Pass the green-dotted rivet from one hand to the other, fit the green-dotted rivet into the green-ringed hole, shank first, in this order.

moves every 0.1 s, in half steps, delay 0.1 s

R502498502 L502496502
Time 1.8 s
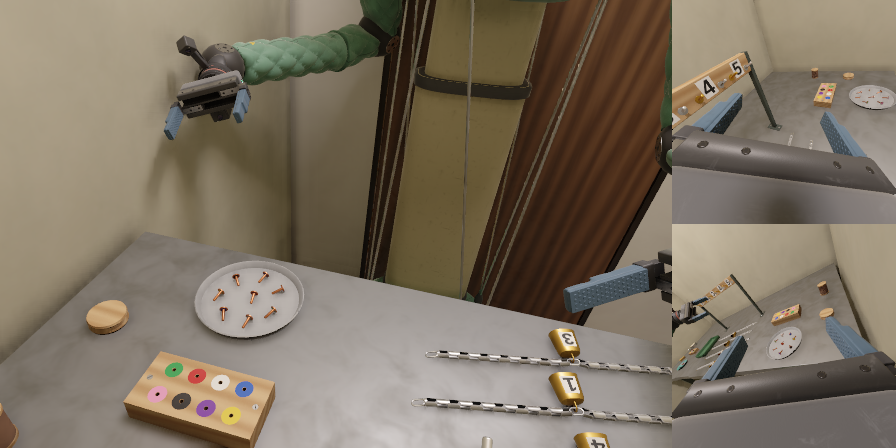C535 R450576421505516401404530499110e533565568 L556562306405520476487543589110e663577430

R502498502500500498500 L498498504498500498500
R504496500502500496494 L490502507492500496491
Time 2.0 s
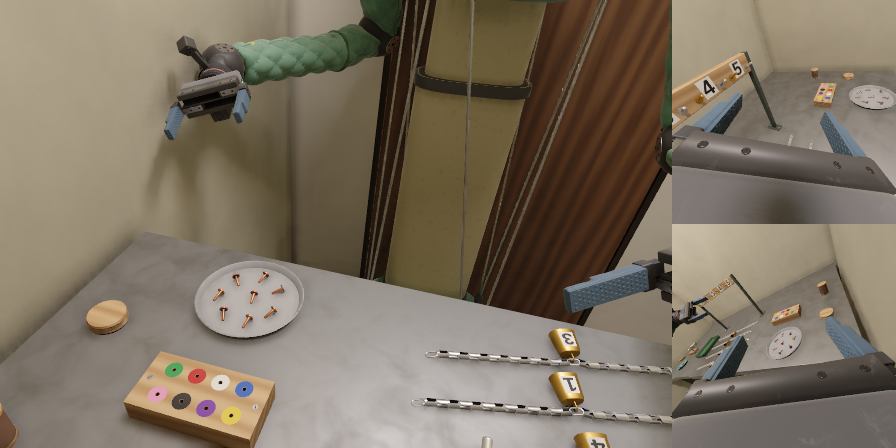C535 R450576421505516401405530500110e533565568 L556562306405520476487543589110e663577430

R508496498505500490500 L477506517485502489500
R512496497507500484494 L464510526477504481489
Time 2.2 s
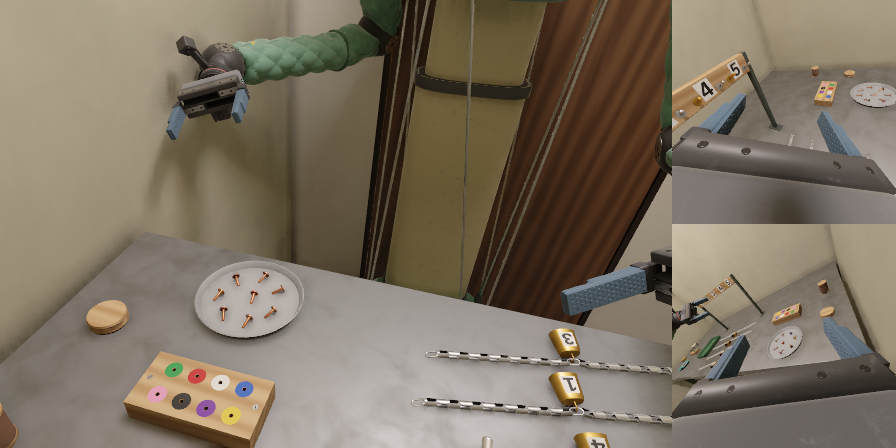C535 R450576421506517402405531500104e532565568 L555563307405521476487545589101e663577430

R514498497509500479500 L448516537468506472500
R518498495512500473490 L433524546460510465488
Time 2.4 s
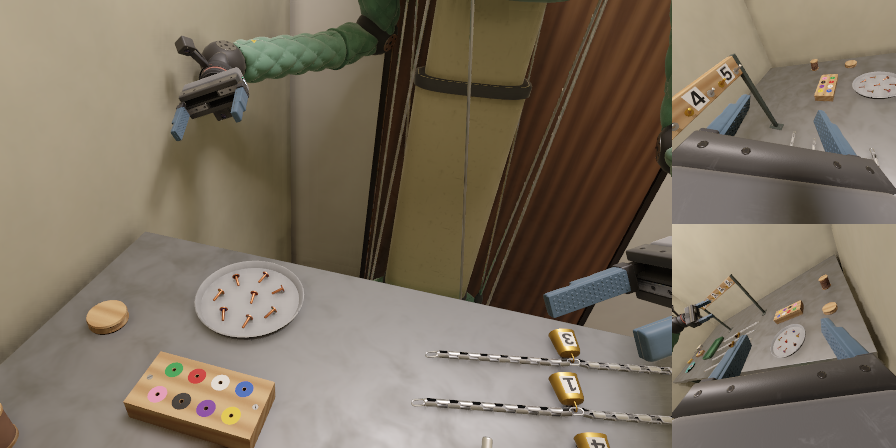C535 R452576420507519402407538501098e531565569 L550564310407527475493555583090e663577430

R522496493516502467500 L425528553456514461500
R525496491518502461491 L420530557453516457488
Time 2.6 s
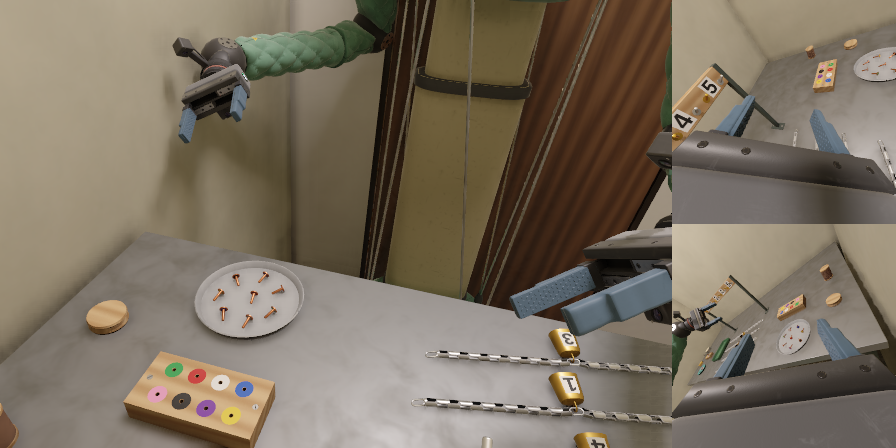C535 R454576419509523403412547503088e529564570 L543567315410535474504567574078e663577430

R527496492521504457500 L420530561453518455500
R527496492523504455490e478506493 L422532563455522455488
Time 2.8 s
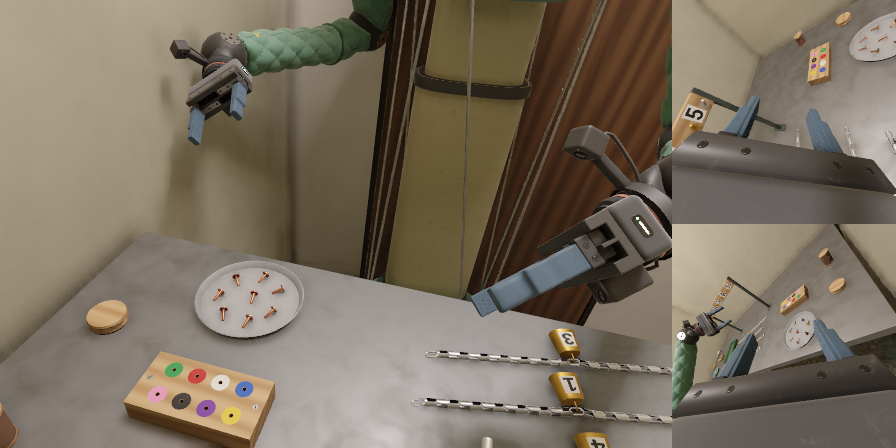C535 R456576418512528405420559508079e526563572 L534571321415544472520577561066e662576428

R525496491523506457500e481508487 L424534563457526455500
R523496491525508457491e481512483 L424536565459528453488
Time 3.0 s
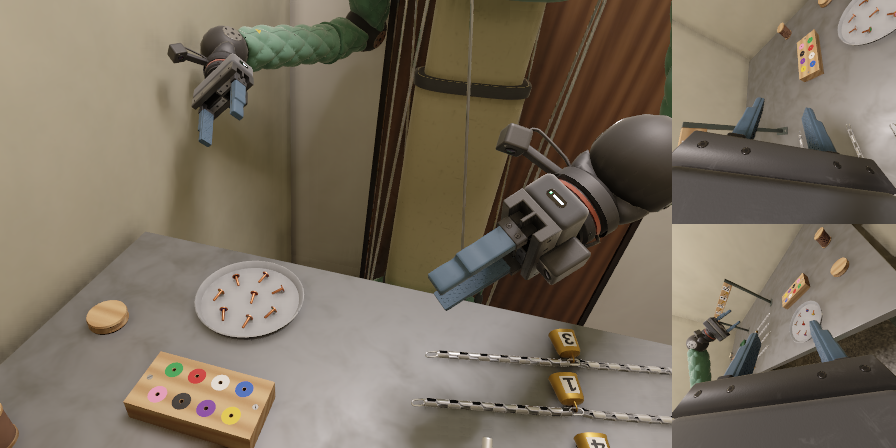C535 R459576417515534407430570514069e524563571 L526575327420553471537581546054e660576426

R523496491525510457500 L428536564461530454500
R522496493527510458490 L428538566463532454489
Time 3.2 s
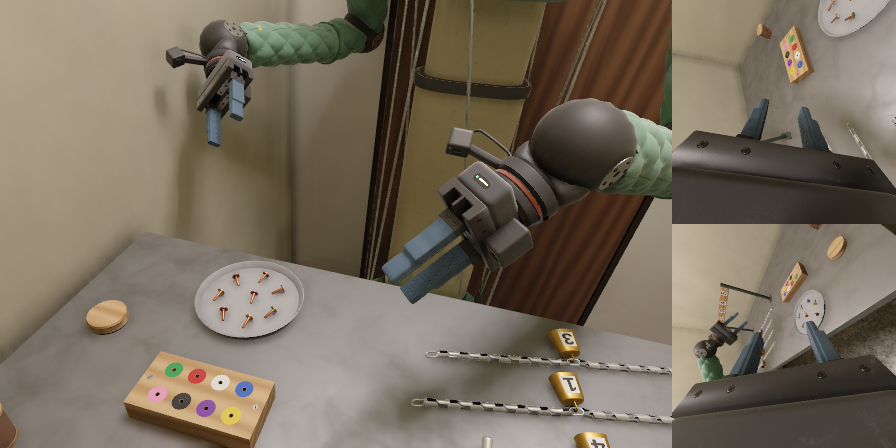C535 R461576416517539410442578523060e522564570 L518579334427561471554579530042e658575423

R520498495527510458500 L430540564465536454500
R516496495527512460490 L434542560467538454488
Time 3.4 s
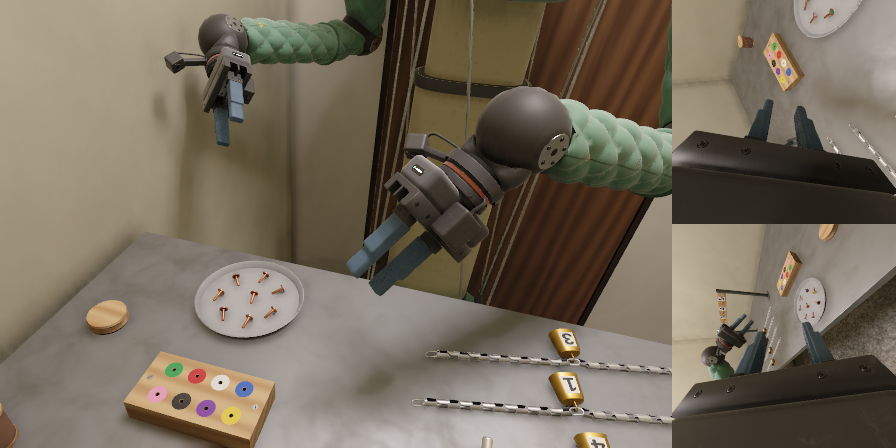C535 R463576415520545413455583533050e521565568 L510583340434569470569571512031e654574419

R514498495529514460500 L438544556469540454500
R514498495528516462491 L440546556473542454496
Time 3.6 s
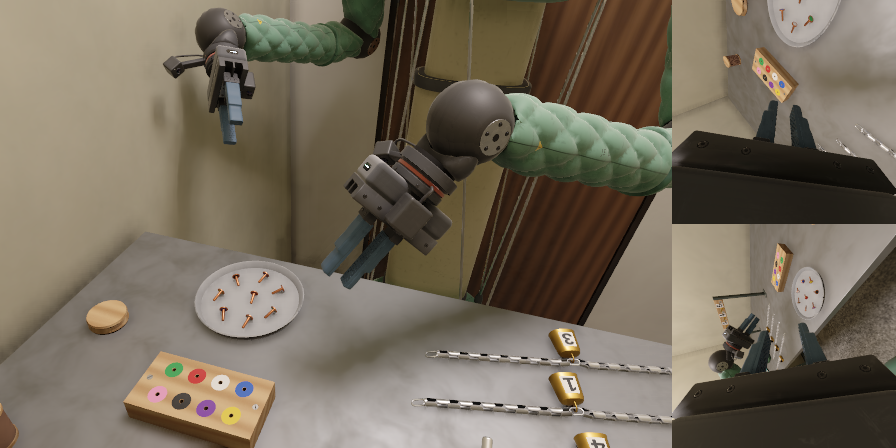C535 R464576415523550416470585542040e520567566 L503588346442576470580559494019e649572414

R514498495530516462500 L445548553477544452500e436464436
R512498497530516464490 L449548547479544455500e434460438
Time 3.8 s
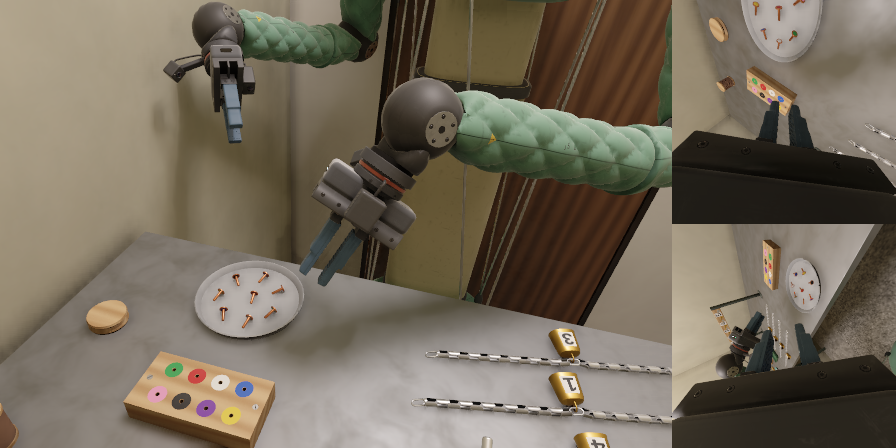C535 R465576414526555420485584553031e518568563 L497593352451582470587543476015e644569408

R508496496530518466500 L455548541481544457500e431460444
R508498496530520466500 L459550540485544457500
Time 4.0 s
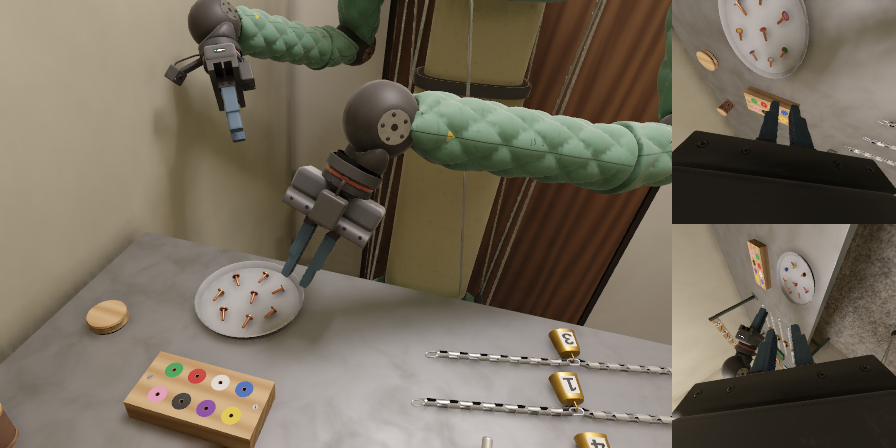C535 R466576413529560425499578562021e517570560 L492599356460587471587526459015e637565402

R506498496530520468500 L468546530490540461500
R506498498532522466500 L472542524492534467500
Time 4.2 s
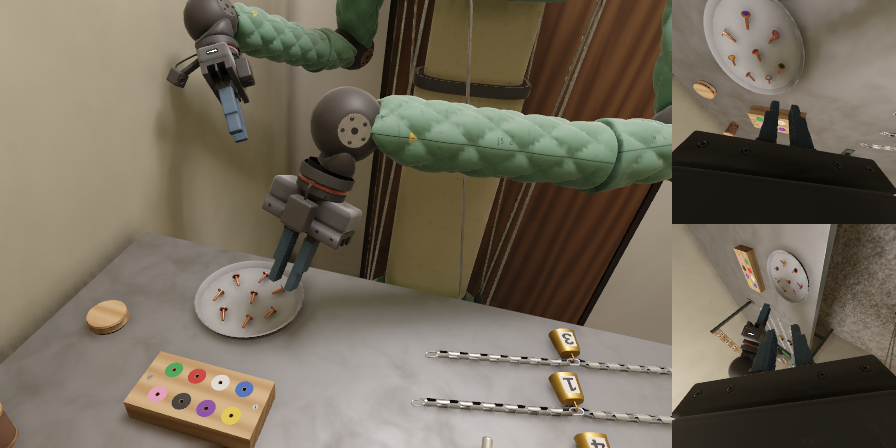C535 R467576413531564430513571570021e515572556 L487604359469591472583511445015e631562397

R504498500532522470500 L481534515495522482500
R502498500532522472500 L485526511498510492500
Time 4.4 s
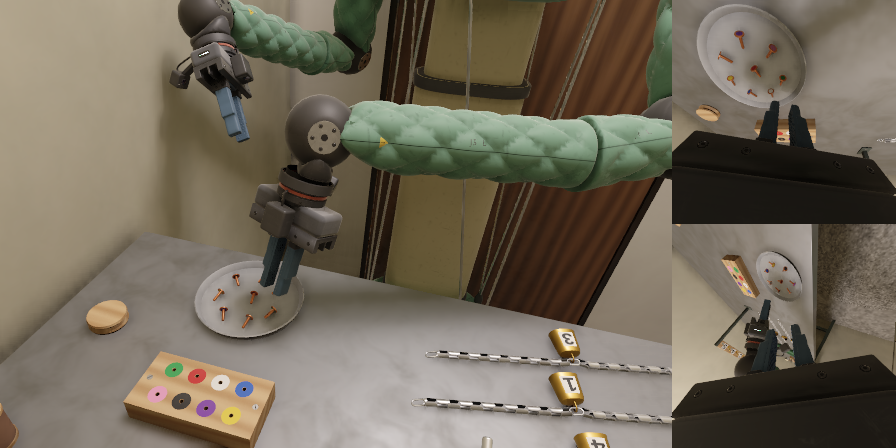C535 R467577413533568435526560576021e514574552 L485609361476593472577501436015e624559394

R500496498530520474500e481518451 L492516507
R500498500527520478500
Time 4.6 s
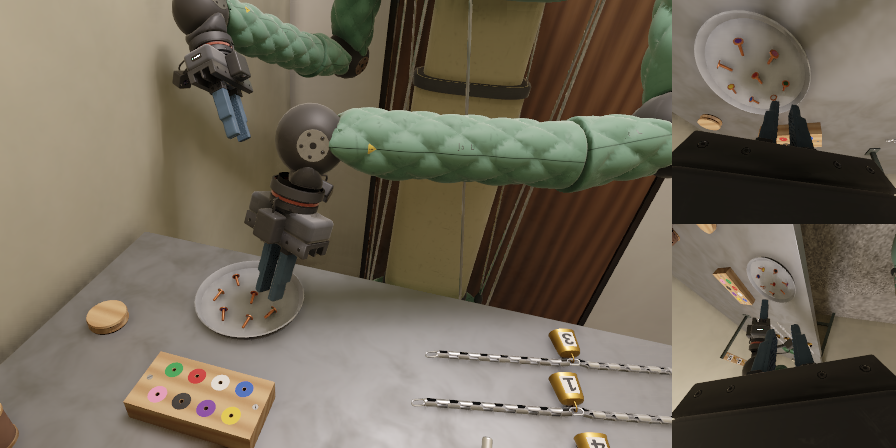C535 R467577412535572440538548579021e512575548 L483612362477593472575499434015e621558394

R500498500523516483500
R500500502519514487500
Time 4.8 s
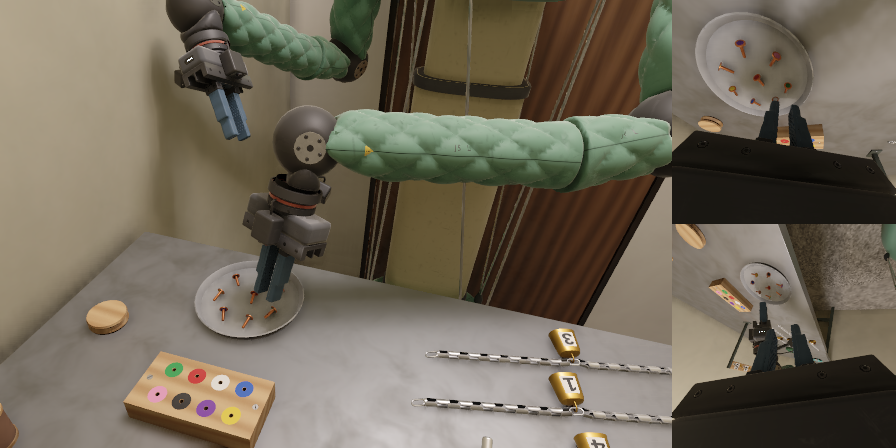C535 R466577412537574444547537580021e511577544 L483612362477593473576500434015e620558395

R500498502513510491500
R500498502508506493500
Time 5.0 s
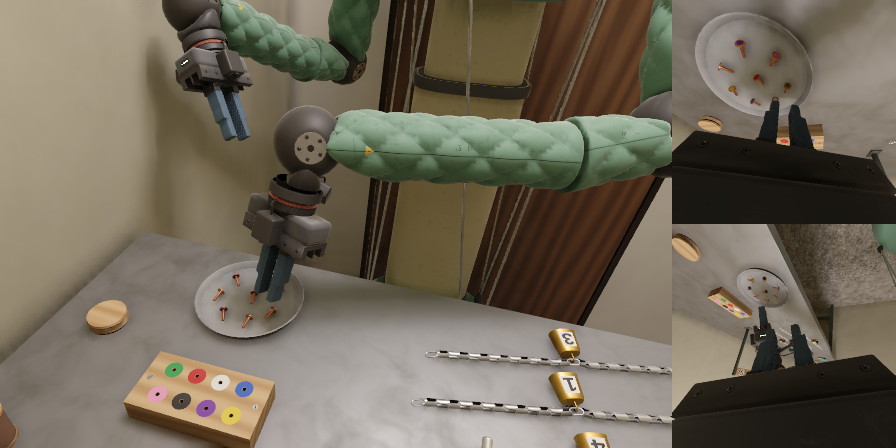C535 R466577412537576447552530580021e510577542 L483612362477593473576500435015e621558395

R500498502504504496500
R502498502
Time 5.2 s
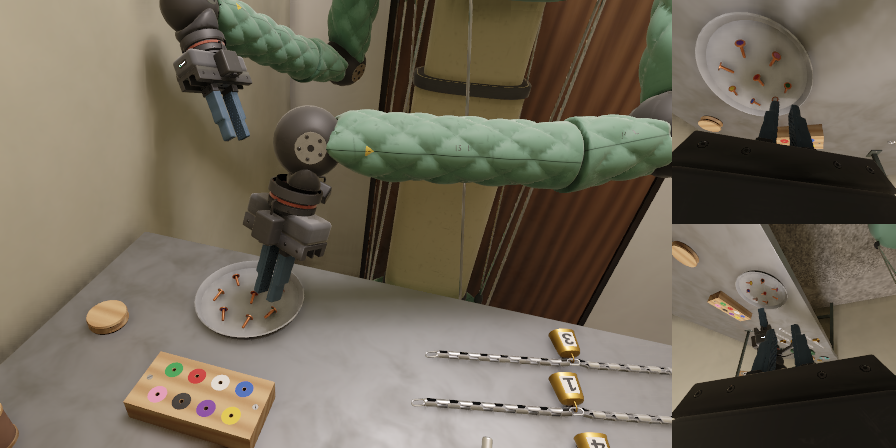C535 R466577412538576448554527580021e510578540 L483612362477593473576500435015e621558395

hold
hold
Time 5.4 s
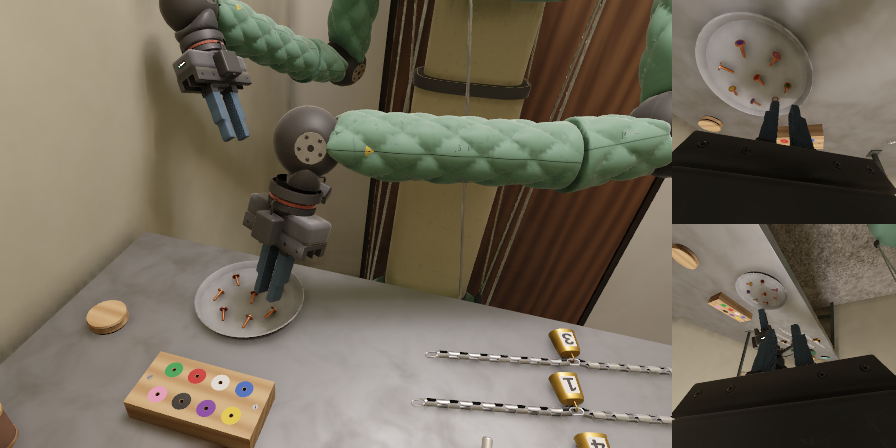C535 R466577412538576448554527579021e510578540 L483612362477593473576500435015e621558395

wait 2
L502496502
R504494502 L502494504
hold
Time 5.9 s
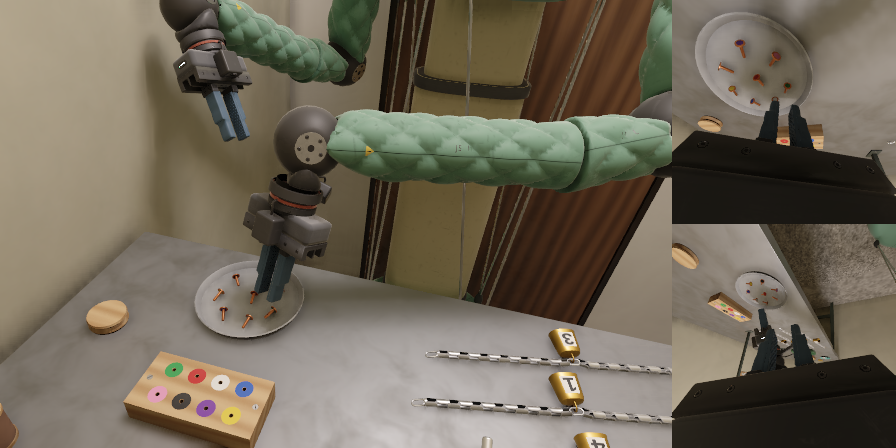C535 R466577412538577448554527579021e510578540 L483612362477593473576500435015e621558395

L504496502
hold
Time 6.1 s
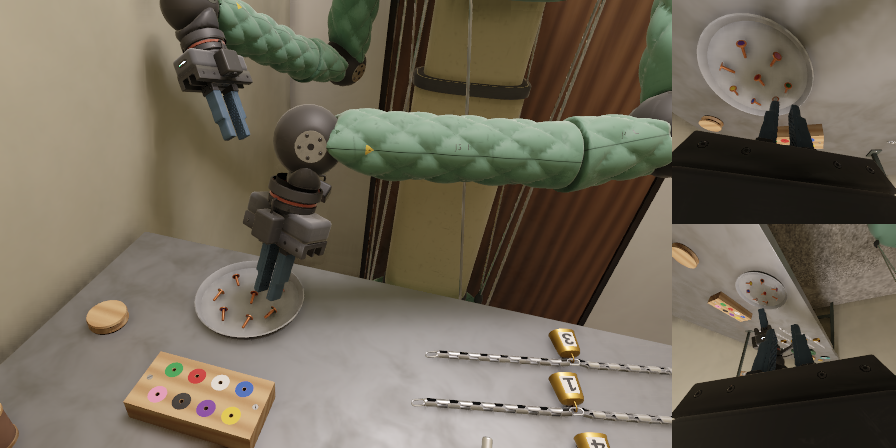C535 R466577412538577448554527579021e510578540 L483612362477593473576500435015e621558395

hold
L500502500500500500497
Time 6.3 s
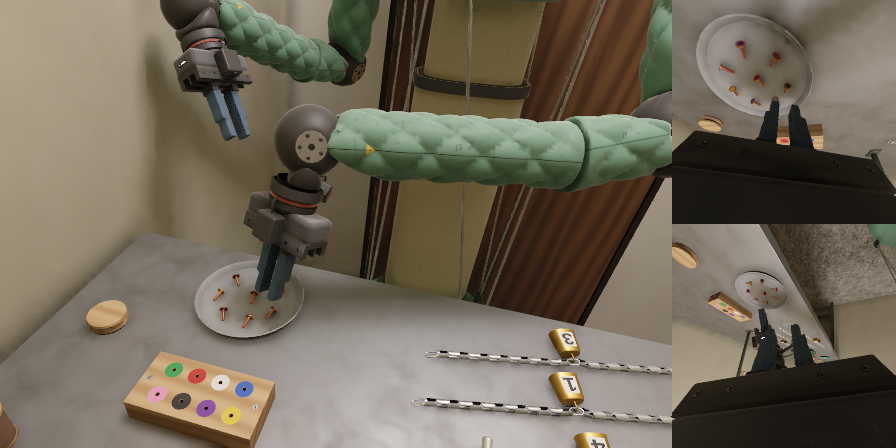C535 R466577412538577448554527579021e510578540 L483612362477593473576500435015e621558395

L498510498
L498520496
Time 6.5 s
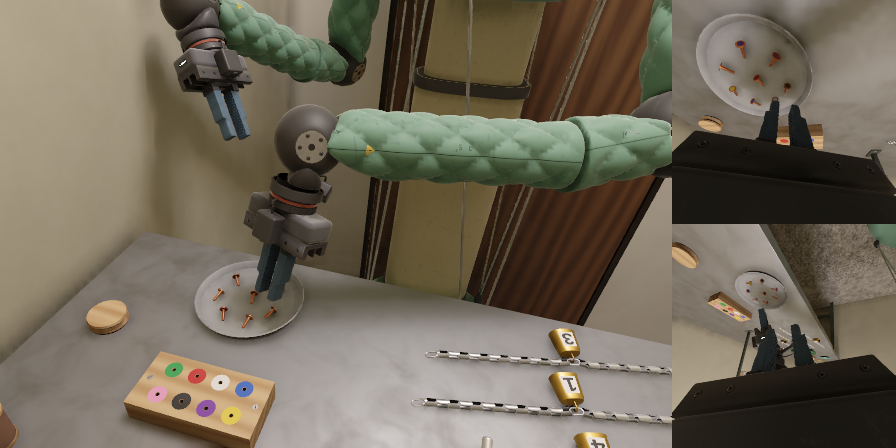C535 R466577412538577448554527579021e510578540 L483612362477593473576500435015e621558395

L496526496500502502500
L496528496
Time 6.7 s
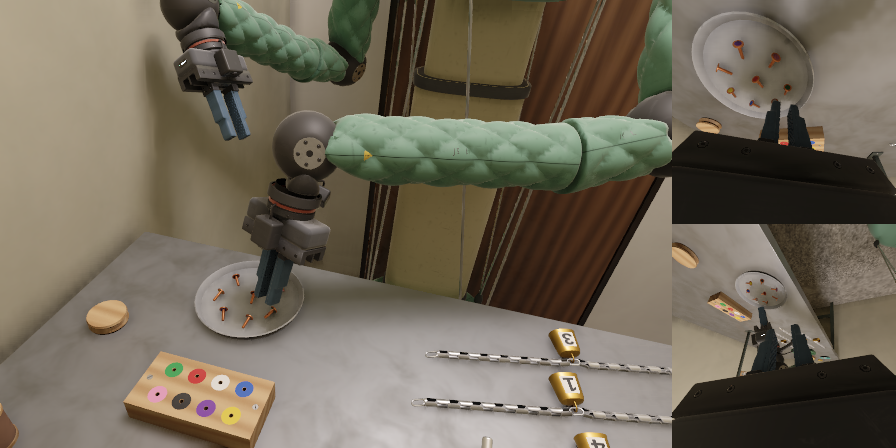C535 R466577412538577448554527579021e510578540 L482614362477593473576500435012e620558395

L496526496e486498497
L498518496e488496497
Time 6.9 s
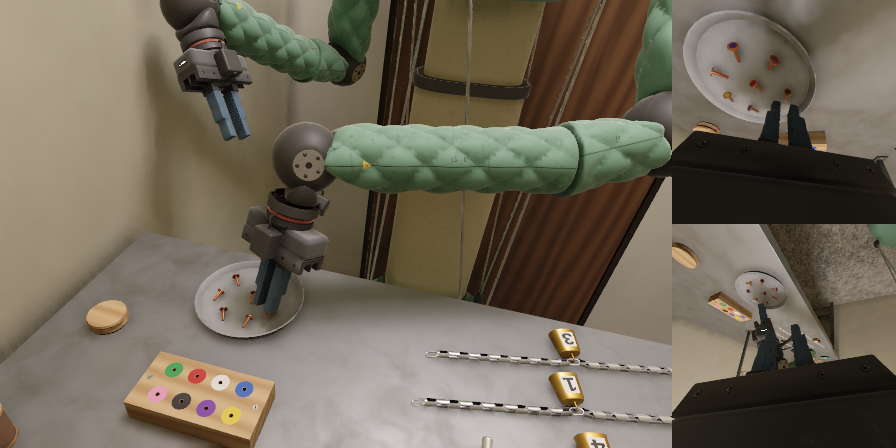C535 R466577412538577448554527579021e510578540 L482618361476593473575500434012e619559396

L500512498
L500504500
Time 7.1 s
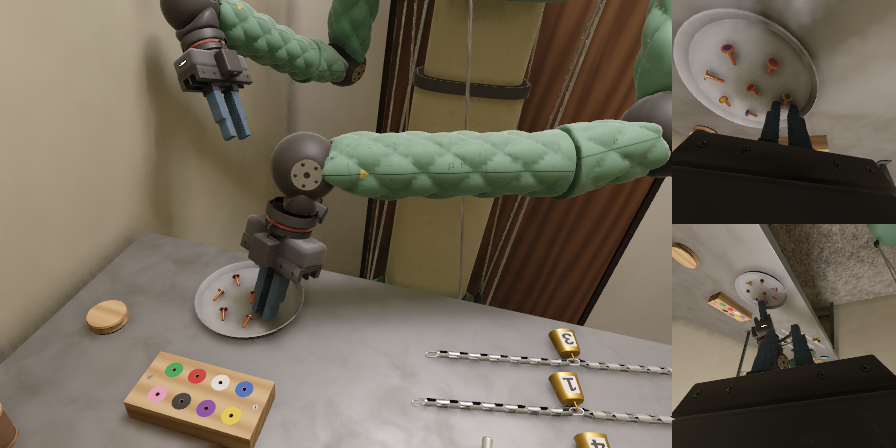C535 R466577412538577448554527579021e510578540 L481620360476593473575500434012e619559395

hold
hold
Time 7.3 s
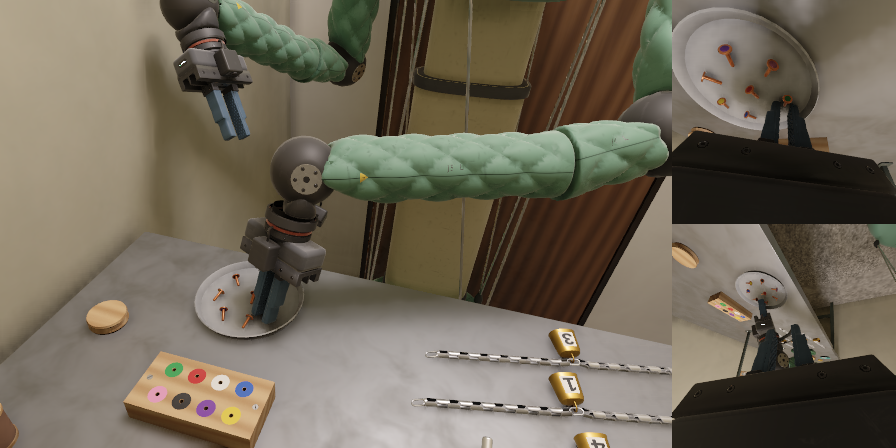C535 R466577412538577448554527580021e510578540 L481621360476593473575500434012e619559396

hold
L502498502500500500488
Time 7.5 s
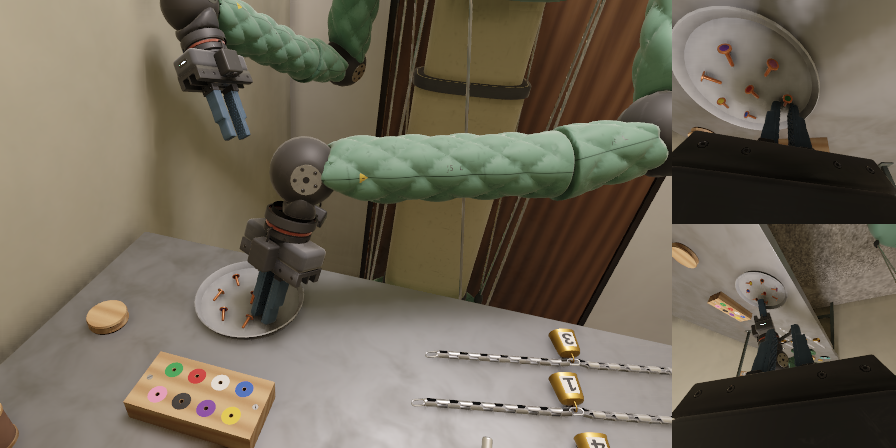C535 R466577412538576448554527579021e510578540 L481621360476593473575500434012e618559396

hold
hold
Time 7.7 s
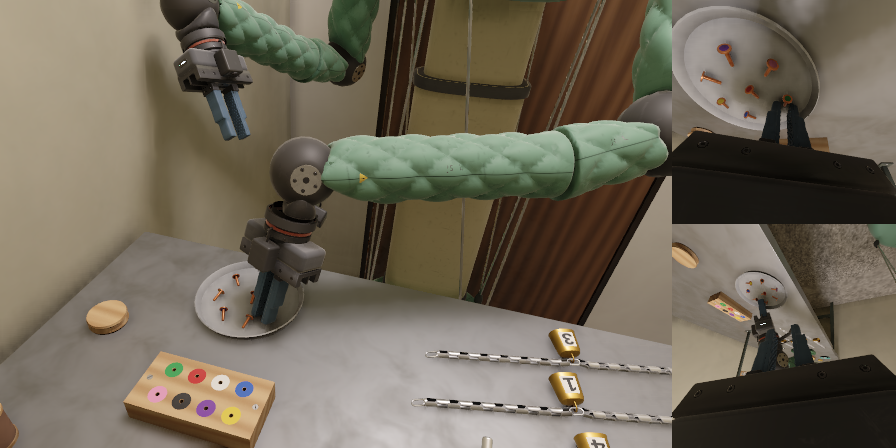C535 R466577412538577448554527579021e510578540 L481622360476593473575500434003e618559396

hold
L504494500
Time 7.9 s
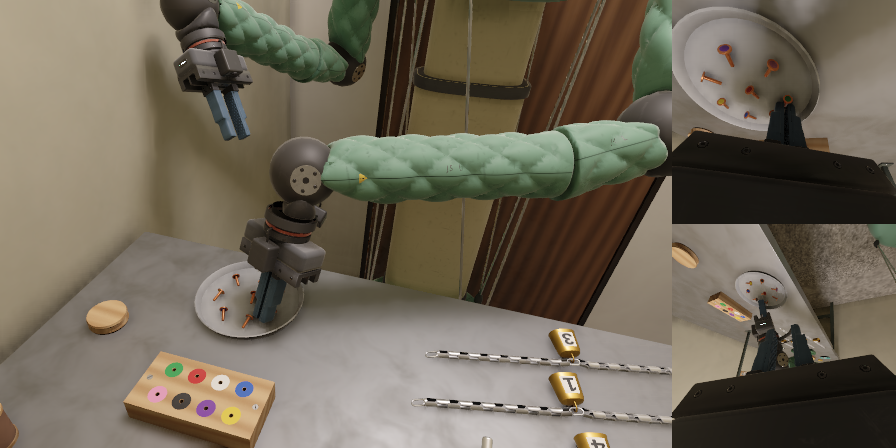C535 R466577412538577448554527579021e510578540 L481622360476593473575500434002e618559396

R506500496 L504482500502498502500
R509504489 L506470500504494504500
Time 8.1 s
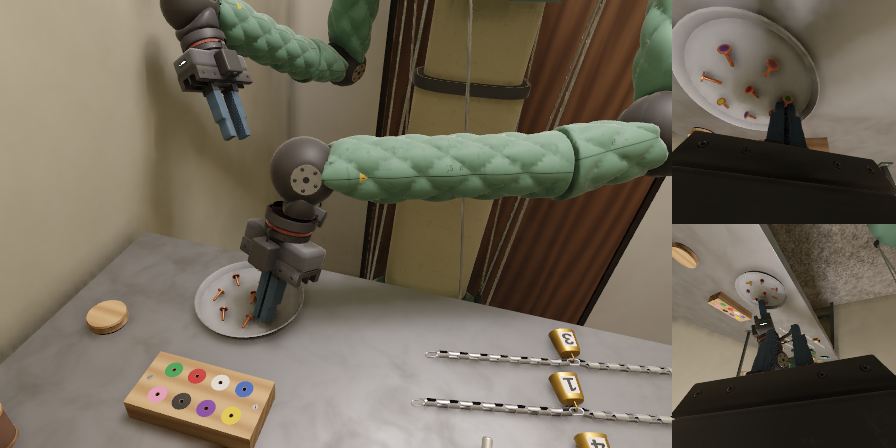C535 R466577412538577448554527579021e510578540 L481621360476593473575500434002e618559396

R515508477500500502500 L508464500509480511500
R520510465500500504500 L510462499517466519500
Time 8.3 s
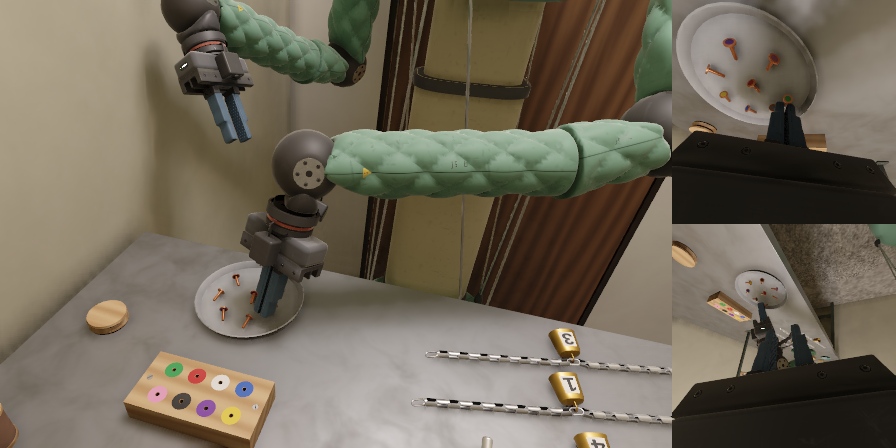C535 R467578411538577448554527580021e510578539 L482618360475593474577503436002e619559396

R529512452500502506500 L516462495524454526500
R538514440498502506500 L524462493528448528500e527532542
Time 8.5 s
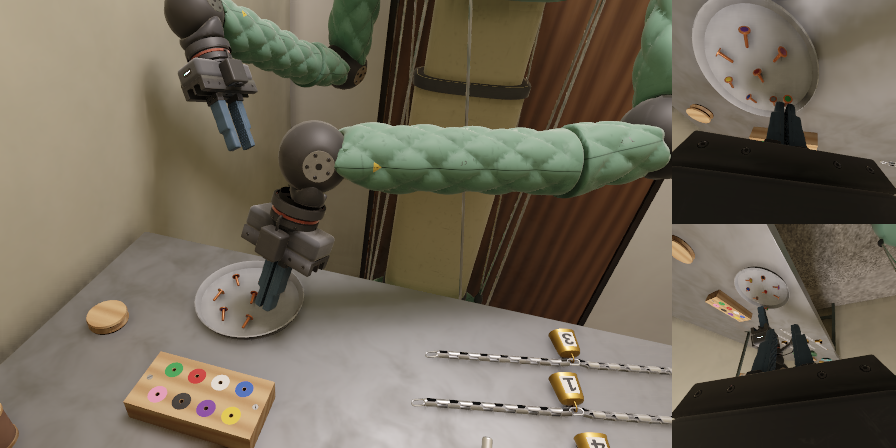C535 R469579406537577448554528580021e511579537 L483614360471593477585514448002e621561398

R548514429498502506500 L531464492532444530500e529534546
R555512419498502506500 L533468490534446528500
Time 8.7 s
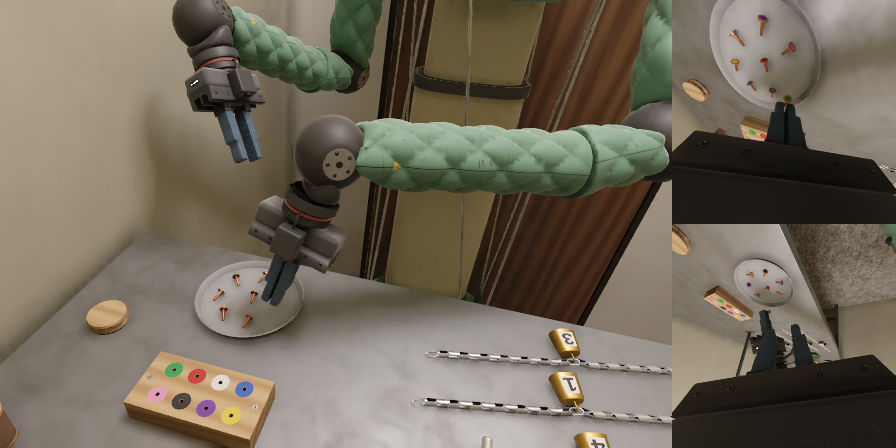C535 R473581400535577447554529579021e512580533 L485611359466592481591527468002e624564403

R562512412498502506500 L537472488536444526500
R564512412498502506500e529516426 L539474486539446524500
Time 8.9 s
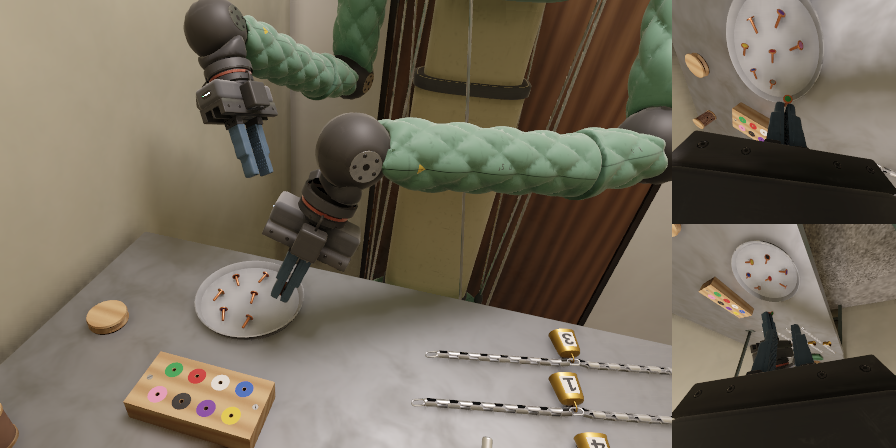C535 R479583391533578447554531578021e514582528 L488608358460591486592539490002e628568408

R561510414498502506500e531514426 L539476486541446523500
R561510416498502506500 L539476486543446523500
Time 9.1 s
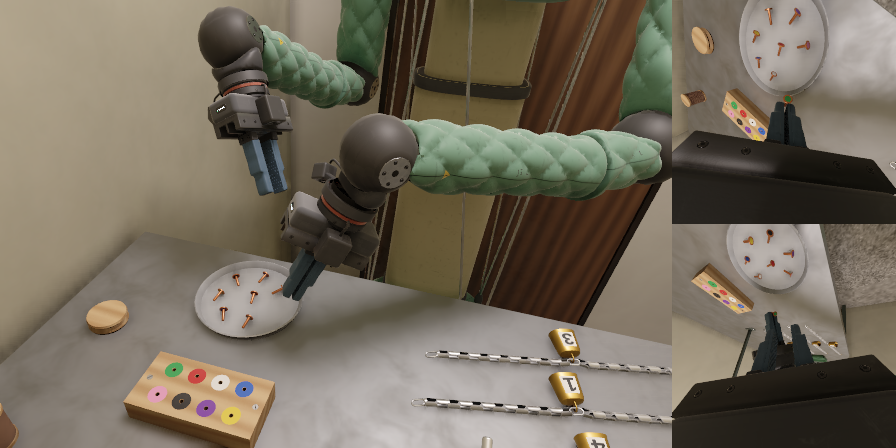C535 R485584381531578446554532578021e517584521 L492605356455589490588546514002e630572414

R553508425498502508500 L537478490543448521500
R548508435498502506500 L537480490543450519500
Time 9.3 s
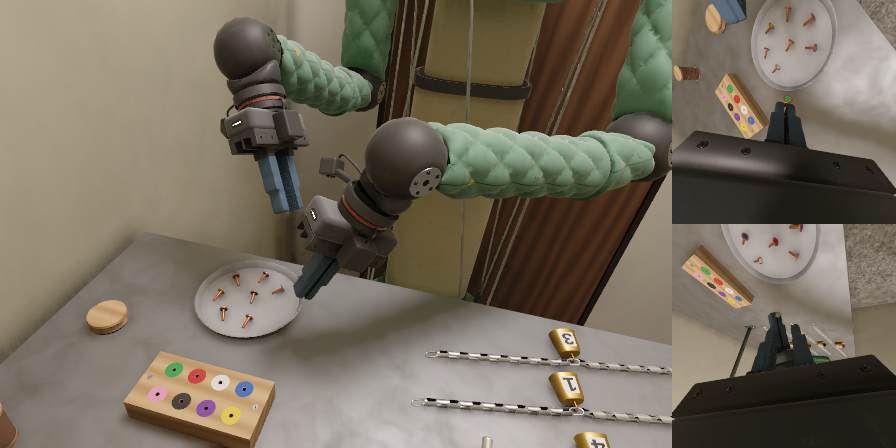C535 R491586373529578445553534577021e520585514 L496603355449586495579549537002e631574420

R539508448498502504500 L531480492541456515500
R531508458500502504500 L524480493537462512500e486510531
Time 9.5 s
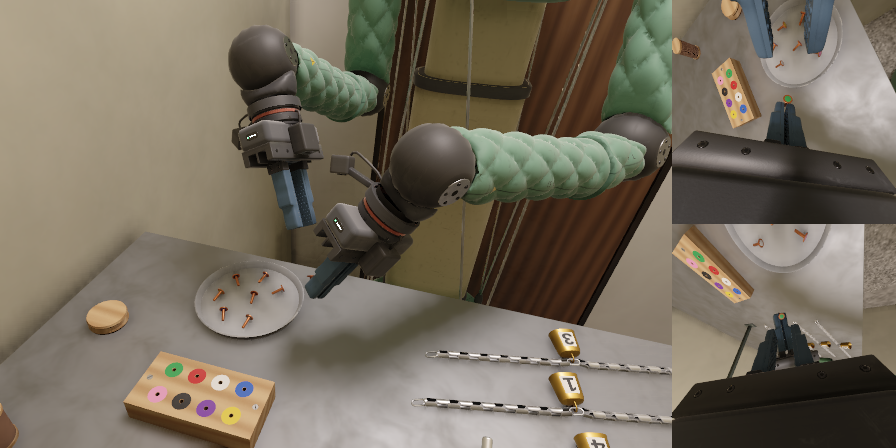C535 R495587366527579445553536577021e523585509 L500601353444583498568546557002e631577427

R522506473 L516486497528472508500
R513502483 L510490499518482505500
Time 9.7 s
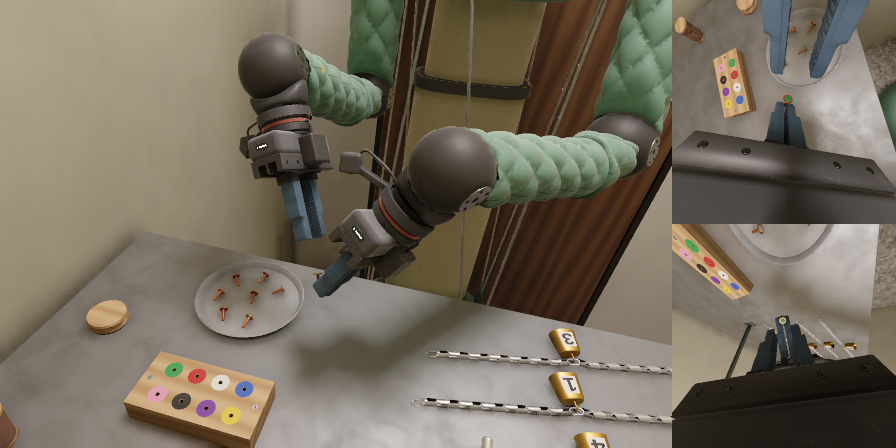C535 R498588362526579445553536577021e524586506 L502600353441581502558540571002e629578431

R506500492 L504492500508492502500
hold
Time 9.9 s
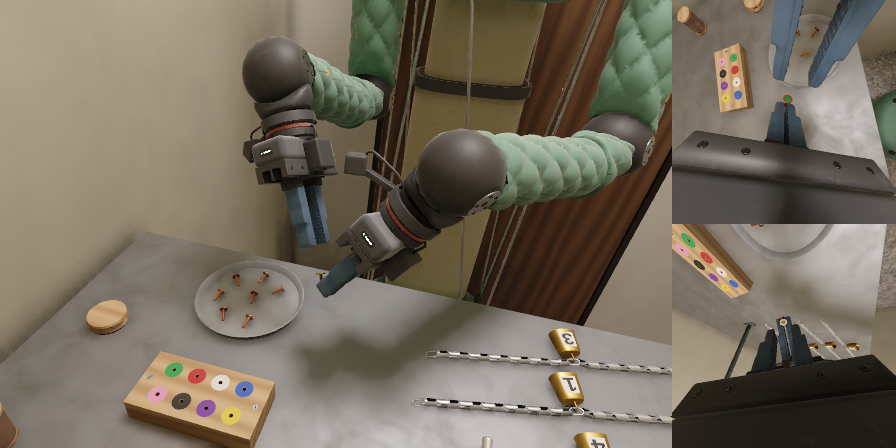C535 R499588361526579445553536577021e525586504 L503599352440580503553537576002e629579433

hold
hold
R504502500
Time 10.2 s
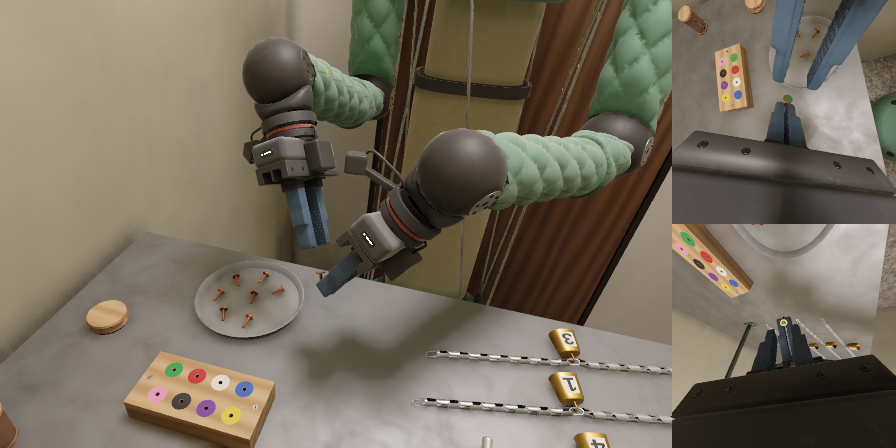C535 R499588360526579445553536576021e525586503 L502599353440580503553537576002e628579433

R506508494498500502500
R509516489
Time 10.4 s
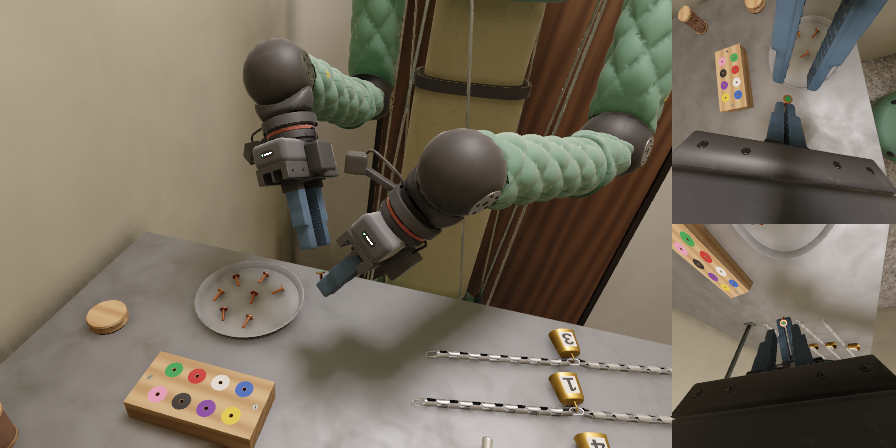C535 R499589360526579444553536576021e525586503 L502599353440580503553537576002e628579433

R509522485
R509522483
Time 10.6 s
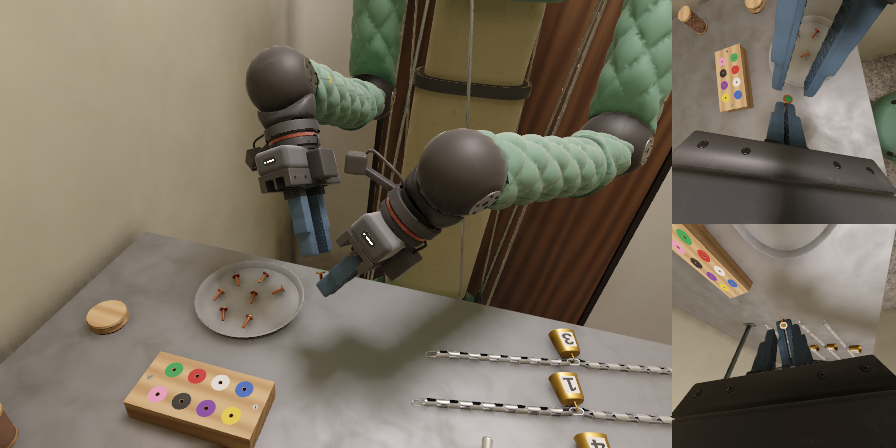C535 R500591359525579444553537576021e526586503 L502599353440580503553537576002e628579433

R509518485
R506512492
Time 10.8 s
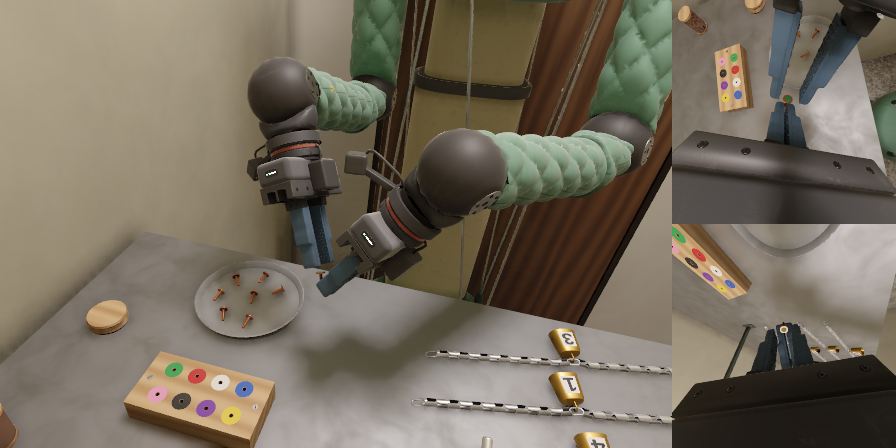C535 R501594357525579444553537576021e526586502 L502599353440580503553537576002e628579433

R504506496
hold
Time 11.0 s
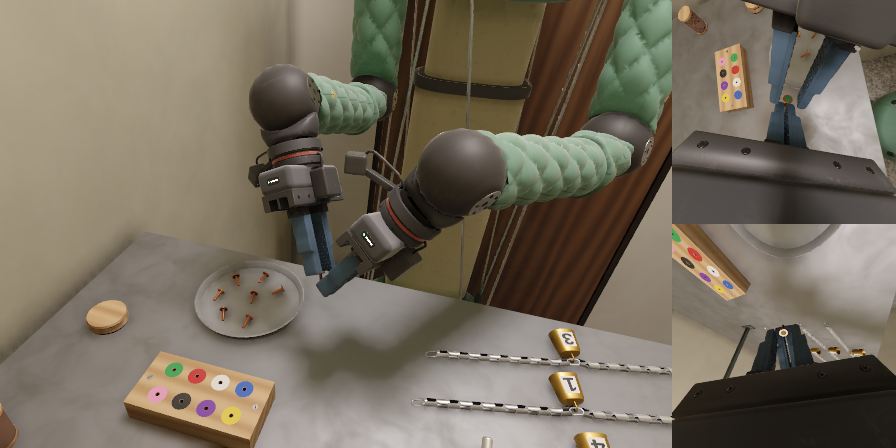C535 R501595356525579444553537576021e526586502 L502599353440580503553537576002e628579433

hold
R502496502500500500479
hold
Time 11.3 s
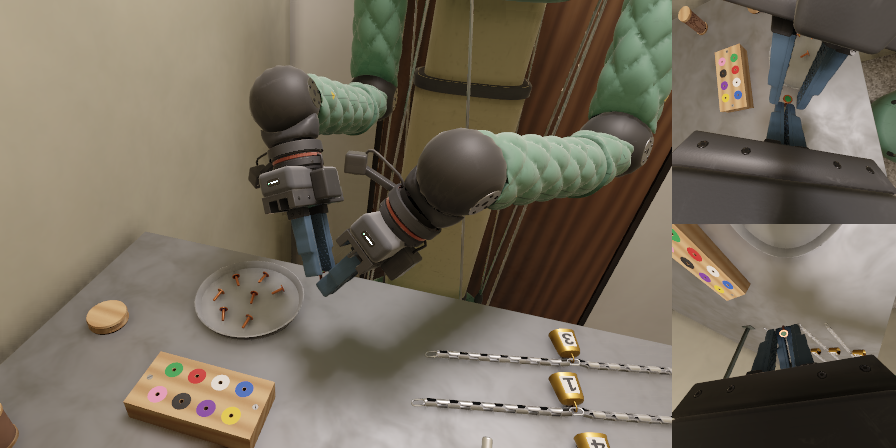C535 R501595356525579444553537576021e526586502 L502599353440580503553537576002e628579433

hold
hold
